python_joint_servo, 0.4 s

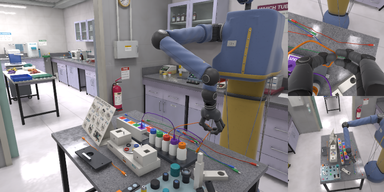R joints 87 13 -115 95 -68 14 77, 601 44 168, -35 -1 -94, -7 100 2, 0, tips 0 -10 159, 15 8 160, -15 6 160. Torso joints 918. Base. Camera 1671 473 690, -71 -65 -27, -67 74 -1
arm.servo_j([1.513, 0.225, -2.004, 1.666, -1.189, 0.248, 1.350])
arm.gripper.move(0.000)
arm.move_thumb(0.000, -0.010, 0.159)
arm.move_index(0.015, 0.008, 0.160)
arm.move_middle(-0.015, 0.006, 0.160)
torso.move(0.918)
base.move(0.000, 0.000, 0.000)

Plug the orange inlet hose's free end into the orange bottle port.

arm.servo_j([1.547, 0.160, -2.068, 1.782, -1.164, 0.043, 1.058])
arm.move_thumb(0.000, -0.003, 0.154)
arm.move_index(0.015, 0.000, 0.156)
arm.move_middle(-0.015, 0.000, 0.156)
torso.move(0.920)
base.move(0.000, 0.000, 0.001)
